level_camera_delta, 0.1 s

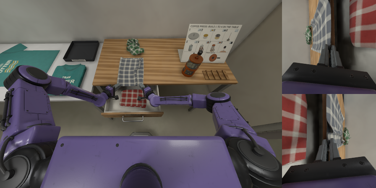R 1 667 433, -48 31 82, -16 -95 27, 10. L -190 666 433, 45 37 81, -19 93 -33, 9. Base. Head 0 62. Camera 1521, 0 88 47, 100 0 0

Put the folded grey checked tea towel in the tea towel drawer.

R501498500500500500501 L500498499500500500501 B500500500
